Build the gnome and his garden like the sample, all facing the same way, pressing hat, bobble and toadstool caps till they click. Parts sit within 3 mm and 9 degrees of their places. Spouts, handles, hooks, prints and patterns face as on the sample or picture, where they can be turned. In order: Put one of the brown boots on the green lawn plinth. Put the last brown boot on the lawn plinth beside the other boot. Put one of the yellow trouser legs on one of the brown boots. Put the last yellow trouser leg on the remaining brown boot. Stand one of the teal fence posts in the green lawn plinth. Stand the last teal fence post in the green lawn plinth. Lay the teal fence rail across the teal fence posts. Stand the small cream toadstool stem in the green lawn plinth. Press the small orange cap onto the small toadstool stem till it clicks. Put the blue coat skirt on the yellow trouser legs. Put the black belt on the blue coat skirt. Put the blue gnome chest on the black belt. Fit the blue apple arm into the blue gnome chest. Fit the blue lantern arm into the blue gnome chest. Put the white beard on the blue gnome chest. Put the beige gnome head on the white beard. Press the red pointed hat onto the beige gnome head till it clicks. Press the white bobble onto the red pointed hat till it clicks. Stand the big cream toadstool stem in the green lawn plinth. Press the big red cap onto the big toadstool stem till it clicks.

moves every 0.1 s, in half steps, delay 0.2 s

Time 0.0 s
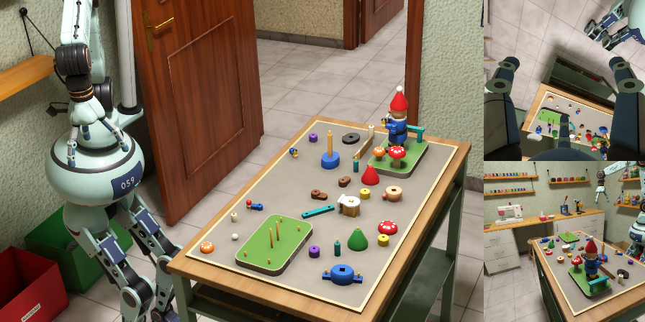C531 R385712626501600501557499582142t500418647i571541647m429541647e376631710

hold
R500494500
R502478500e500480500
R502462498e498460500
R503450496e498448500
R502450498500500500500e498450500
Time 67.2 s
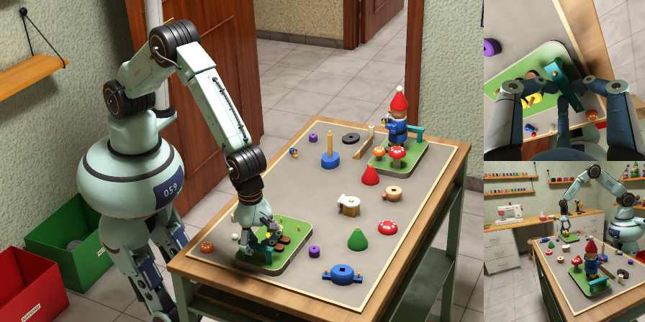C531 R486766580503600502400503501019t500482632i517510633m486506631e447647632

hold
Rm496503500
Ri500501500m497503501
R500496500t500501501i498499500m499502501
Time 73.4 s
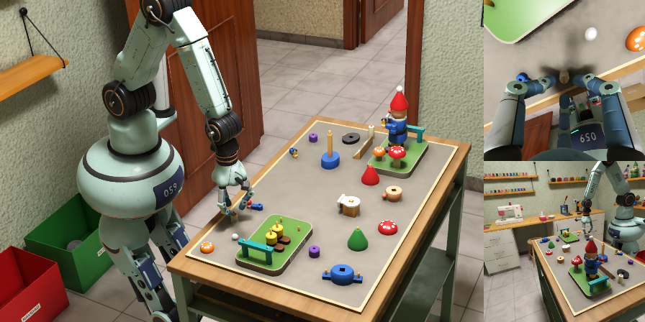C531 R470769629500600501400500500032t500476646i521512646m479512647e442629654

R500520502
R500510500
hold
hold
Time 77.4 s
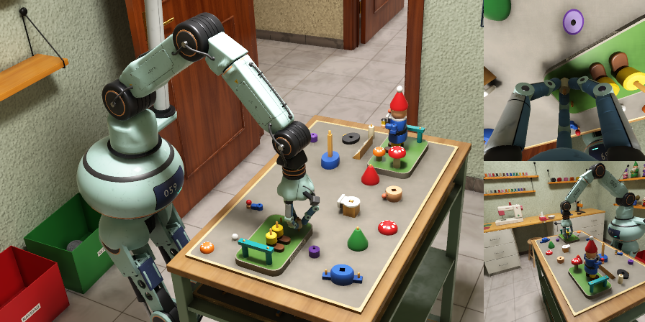C531 R514768605502600502400502502013t500485646i513508646m488507646e461649645

R500512500t500510495i489492494m512494493
R500512500
R500510500
hold
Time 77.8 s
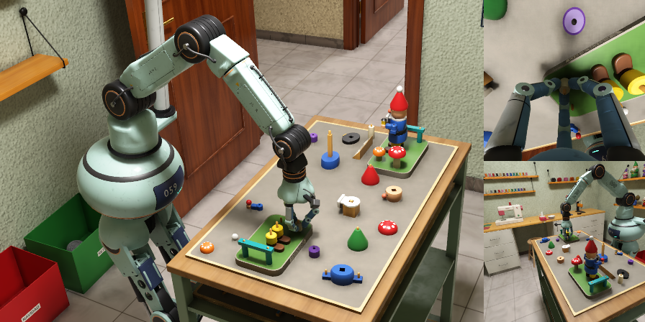C531 R514770605502600502400502502013t500485646i513508646m488507646e461650644

hold
Rt500508496i491493495m509495495
Rt500503498i496497498m504498498
R500500500t500499500i501500500m499500500
Rt500497500i503502500m498501500
Rt500497500i503502500m497502500
hold
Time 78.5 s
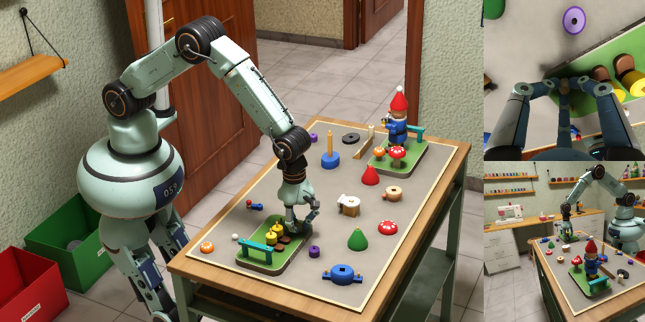C531 R514771605502600502400502502016t500484646i515508646m486507646e462651644

Rm497502500
Rt500498500
R500496500i501501500
R498474500t500498501
R498446500
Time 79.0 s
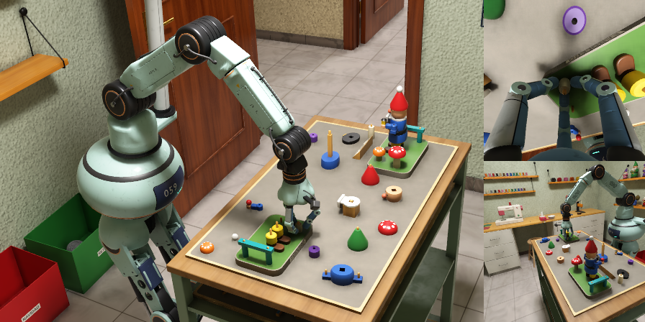C531 R514771605502600502400502502023t500480646i517510646m483510646e462651644

R490420498m499501500
R476404497t500494500i506503500m494504500
R452416497t500487500i511506501m489507501
R430440493t500489500
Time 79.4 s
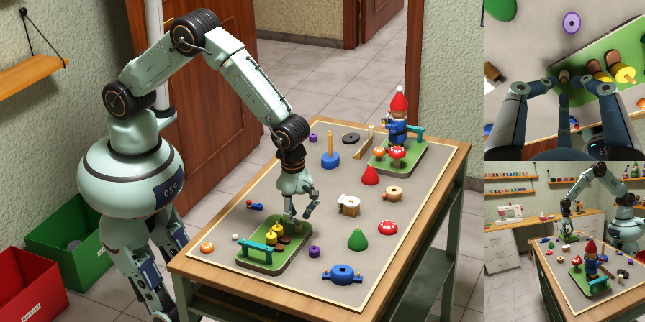C531 R513760605502600501400502502025t500479647i518510646m482510646e458645647

R404474490500500502500
R386504488i503502500m497501500
R382528489
R384540488500500502500
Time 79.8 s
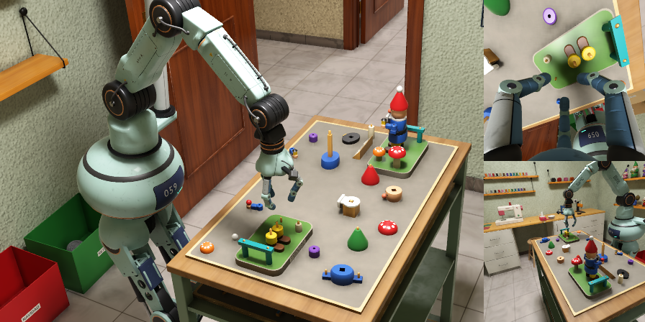C531 R498747604502600501400502502049t500467647i528516647m472516647e446633650

R384550488499500504500
R388554489
R398554490
R414550492
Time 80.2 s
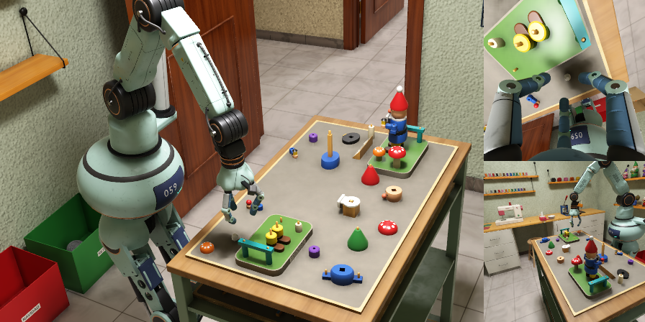C531 R473755601501600501400501502051t500467647i529517647m471516647e437630648

R436546494
R458540496
R480524498
hold
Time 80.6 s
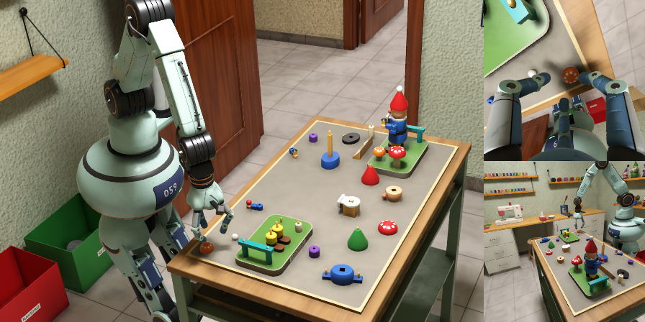C531 R454766599501600501400501502051t500467647i529517647m471516647e433632641

hold
hold
R502514500500500502500
R502528500
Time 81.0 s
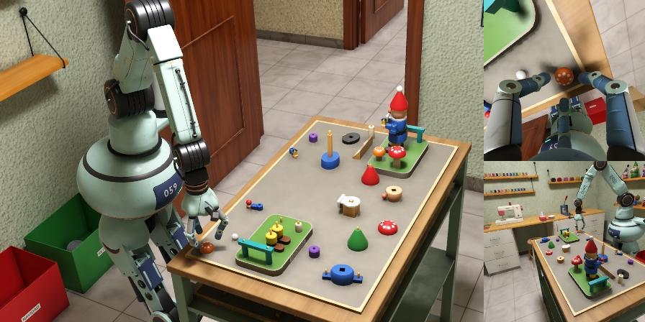C531 R452769599501600501400501502051t500467647i529517647m471516647e433633639

R502530498
R502526500500498500500
R502522500
R500516500
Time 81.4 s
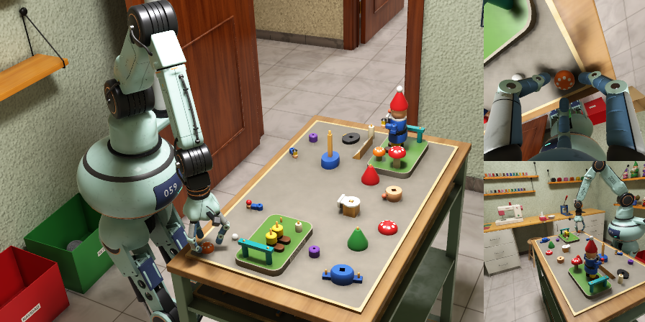C531 R452774599500600501400500502051t500467647i529517647m471516647e435636637

R500508500
hold
hold
Rt500506500i494497500m506497500
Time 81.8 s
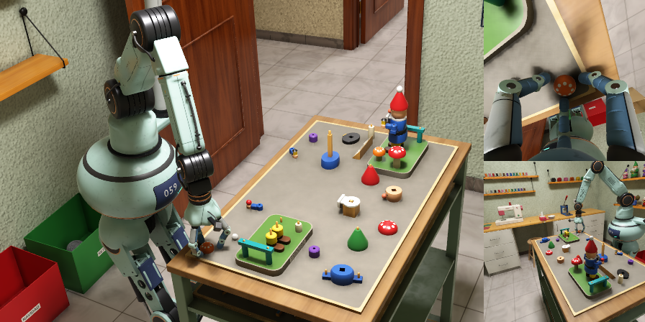C531 R452777599500600501400500501051t500467647i529517647m471516647e436638635

Rt500512500i489494500m511494500
Rt500512500i489494500
Rt500504499i495497498m506497498
Rt500503498i495496497m507496497
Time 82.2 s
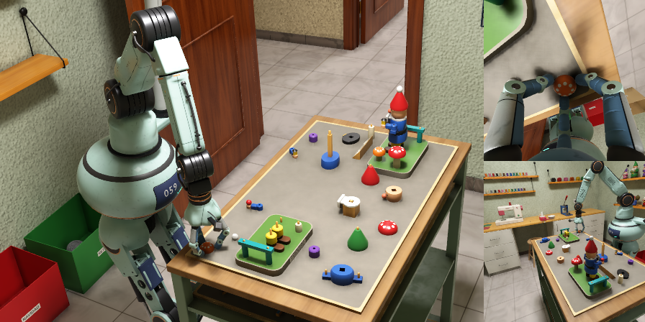C531 R452777599500600501400500501036t500475647i523513647m477513647e436638635

hold
Ri495498498m505497498
hold
hold
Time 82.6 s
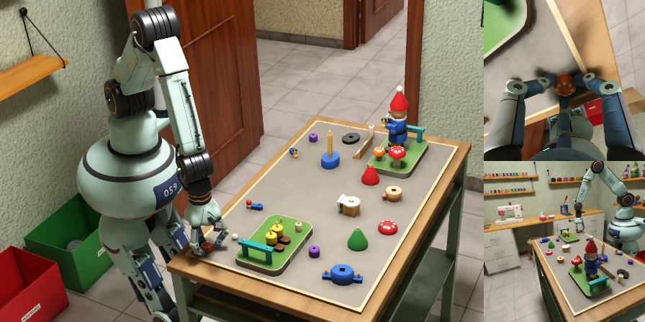C531 R452777599500600501400500501034t500475646i522512647m478512647e436638635

R504476503
R511450506500496502500
R535440521500492502500
R560442536500486500500
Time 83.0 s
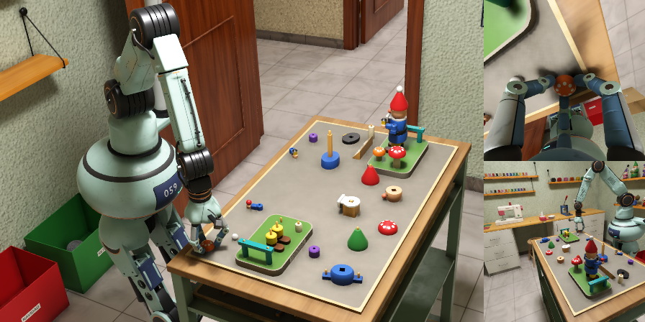C531 R453774599500600501400500501034t500475646i522512647m478512647e435637636

R583450547500482500500
R596458551502478498500
R603466544502476498500
R610466531502476498500
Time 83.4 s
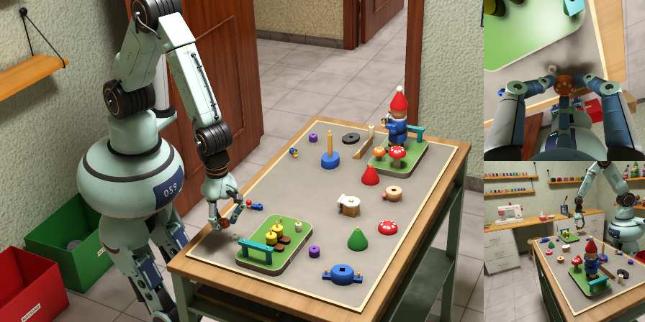C531 R467762607499600500401499490034t500475646i522513646m478512647e437630647

R614466512502474498500
R614468491502474498500
R613476475502476498500
R604488467500480498500
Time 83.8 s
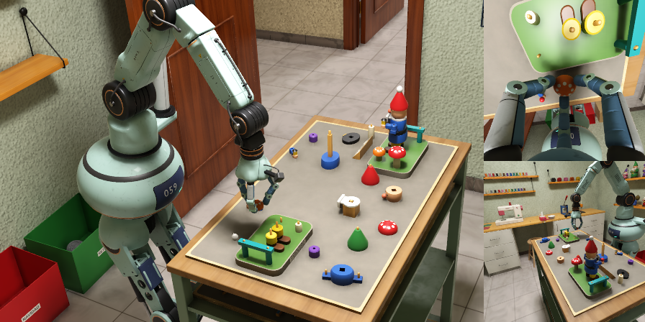C531 R491754613499600501404500471034t500475646i522513646m478512647e444631653

R583512469500484498500
R562534475500486498500
R536546484500490498500
R516544493498494498500
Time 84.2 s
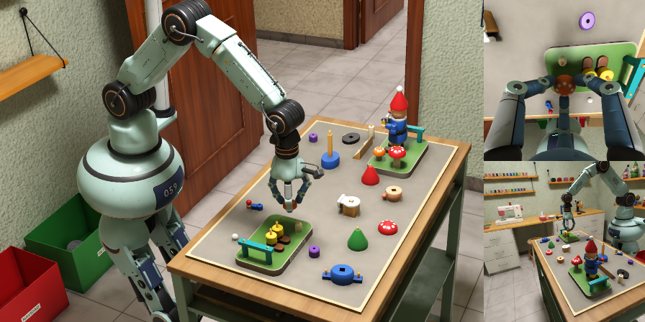C531 R511754607499600502410500457034t500475646i522512646m478512647e454640649

R504528499
hold
hold
hold
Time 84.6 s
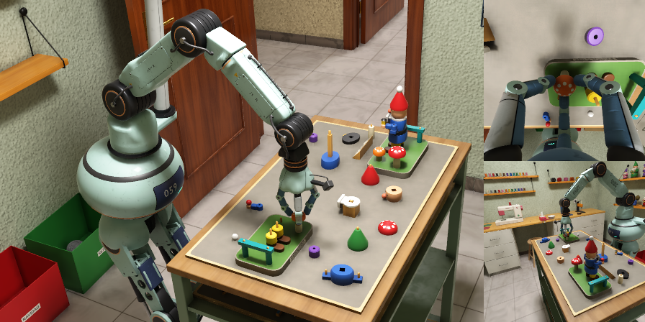C531 R514762605500600502411501454034t500475646i522513646m478512647e460647646

hold
Rt500505498i493497498m507496497
R498504500502498500500t500509497i489494496m511493495
R498508502504496501500t500510496i487493494m513492493
R498512502i487493494m514492494
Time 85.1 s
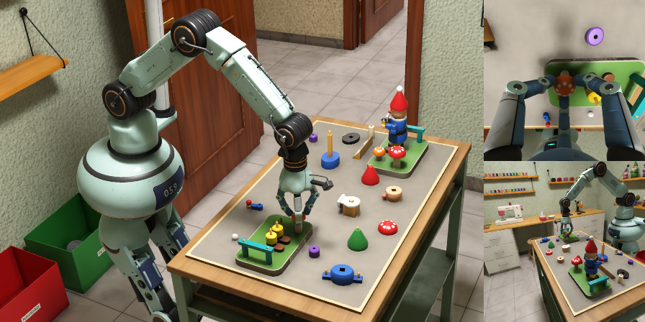C531 R514762605500600502411501454033t500476646i522512647m479512647e459647646

R500512500m513493494
R500512500
R500510500
R500510500
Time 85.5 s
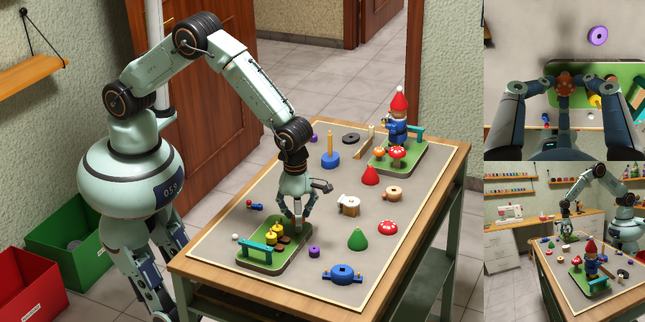C531 R514764605500600503412501452032t500476646i521512646m479511646e460648645

R500512500
R500512500
R500512500
R500514500
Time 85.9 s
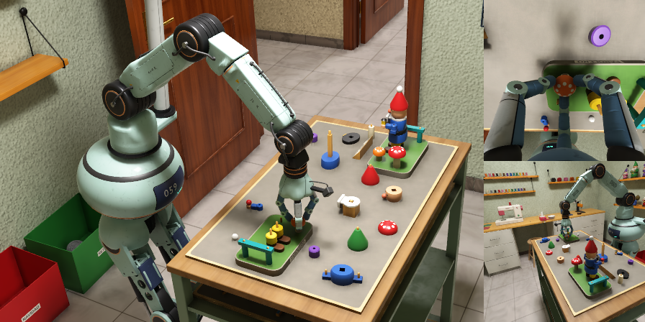C531 R514766605500600503412501452032t500476646i521512646m479512646e461649645

hold
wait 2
R500504500t500505498i493496498m508496497
R500500500t500501500i499500500m501500500
R500500500t500498500i501501500m498501500
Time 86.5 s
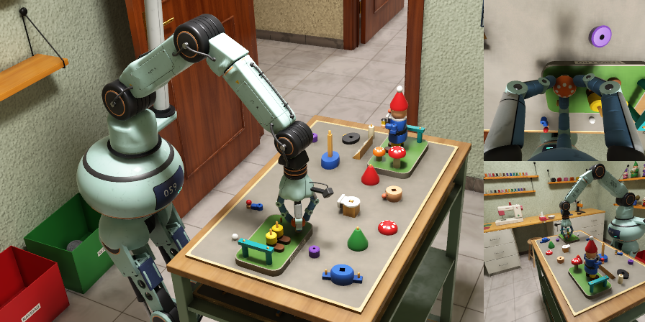C531 R514767605500600503412501452032t500476646i521512646m479511646e461650644

Rt500496500i503502500m497502500
hold
hold
Rt500499500m499501500
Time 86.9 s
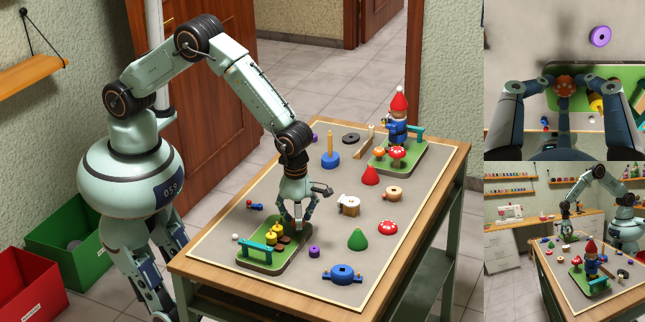C531 R514767605500600503412501452038t500473646i524513646m476513646e461650644

Rt500499500i501501500m499501500
R500496500t500499500
R500472500t500499500
R503448507
R512434535500498500500i501500500
R524436568t500504500i497498500m504498500
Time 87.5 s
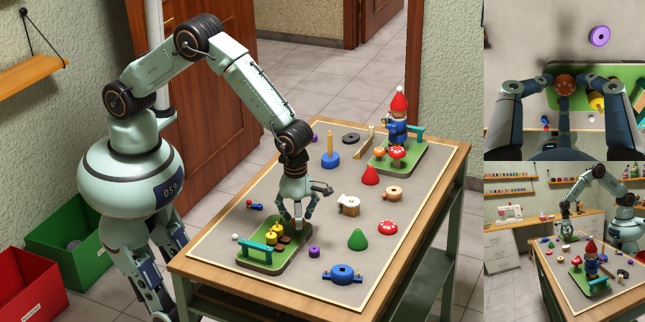C531 R514763605500600503412501452043t500471646i525515646m474514646e459647646

R534446596
R542460612500498500500i496498500
R542472618t500504500i496498500m504498500
R544476622500498500500
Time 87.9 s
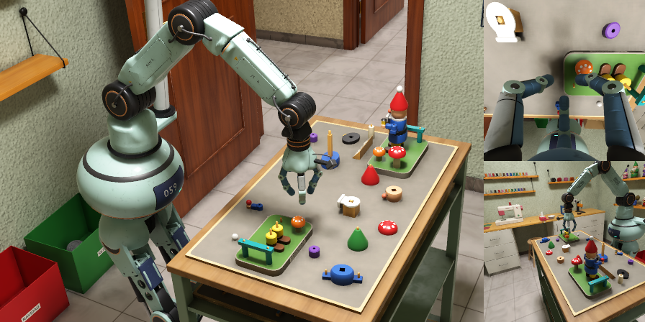C531 R519751618500600503413501452037t500474646i524514646m477513646e458640654

R544480622500498500500t500501499i498499499m503499499
R546482623500498500500t500505498i493496497m507496497
R546482621500498500500t500501500i499499500m502499500
R546482623500498500500t500504499i495497498m505497498
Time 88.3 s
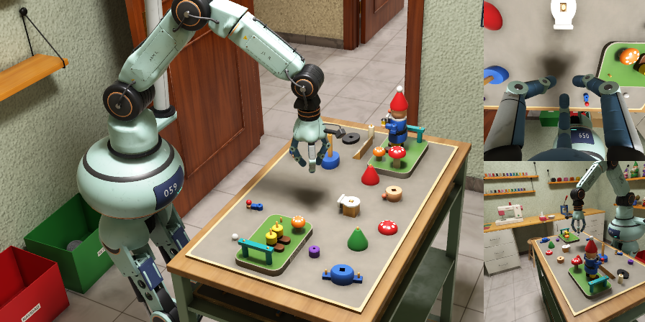C531 R528746645500600502413500450030t500477646i520512646m480511646e459636667

R544484622t500507498i492495496m508495496
R544486621500498500500t500499501i500500501m500500501
R542490612t500501500i498499500m502499500
R538494601t500495503i506504504m493504504
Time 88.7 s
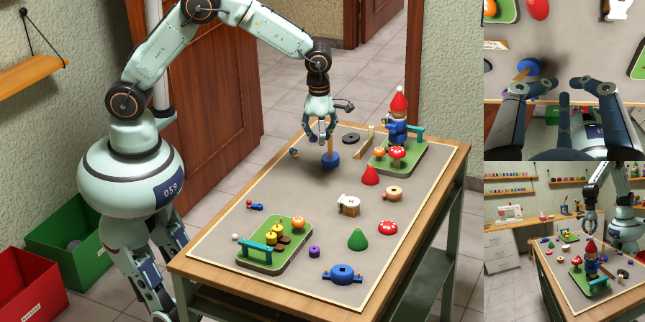C531 R538742672499600501414500449017t500482644i514508643m487508643e463637679

R525510570
R515520540t500497501m495503502
R505516515
R501506504
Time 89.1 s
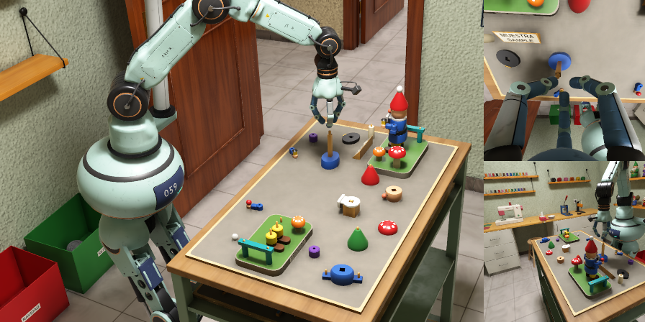C531 R545741693499600500414499448024t500479647i517510646m483510646e468641688

hold
hold
R500536498
R502570498
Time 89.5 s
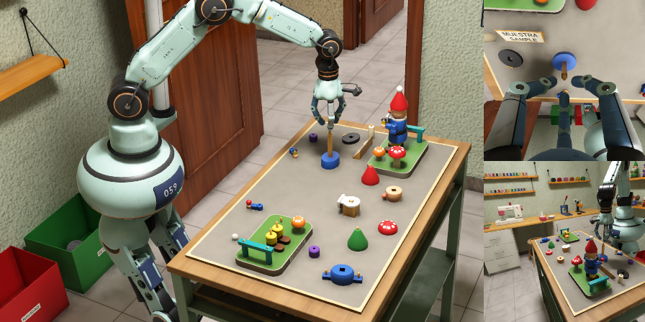C531 R546743695499600501414499448027t500478646i518511647m481511647e469642689

R502580500
R502572500500500498500
R500564500
R498556500
